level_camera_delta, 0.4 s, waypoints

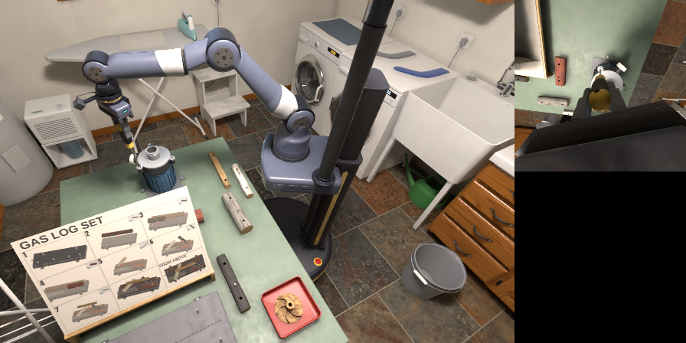R -415 599 710, 0 100 0, -80 0 61, 31. Base. Camera 1724, 3 74 68, 100 -5 0

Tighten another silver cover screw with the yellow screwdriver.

R501492500500467500491 B500500500
